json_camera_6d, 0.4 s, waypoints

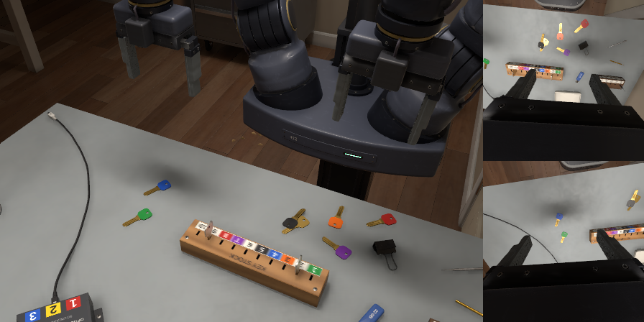R -128 -134 716, 2 74 67, 88 31 -36, 110. L 176 -52 578, -4 73 69, 90 33 -30, 90. Camera 609, -1 -74 -67
{"right": {"position": [-0.128, -0.134, 0.716], "rotation": [0.475, -0.595, 0.648, 0.880, 0.307, -0.363], "gripper": 0.110}, "left": {"position": [0.176, -0.052, 0.578], "rotation": [0.444, -0.604, 0.662, 0.895, 0.331, -0.298], "gripper": 0.090}}

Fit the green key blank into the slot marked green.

{"right": {"position": [-0.163, -0.036, 0.733], "rotation": [0.644, -0.516, 0.564, 0.765, 0.423, -0.486], "gripper": 0.042}, "left": {"position": [0.111, -0.005, 0.621], "rotation": [0.445, -0.602, 0.663, 0.808, 0.589, -0.007], "gripper": 0.021}}
